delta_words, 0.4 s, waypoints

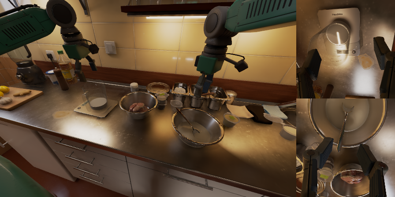R 203 214 372, -1 100 1, -77 0 -64, 40. L -260 185 476, 3 99 17, -16 17 -97, 80. Base. Head 30 33. Camera 448, 0 55 84, 100 0 0

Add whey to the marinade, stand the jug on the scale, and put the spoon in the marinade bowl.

done
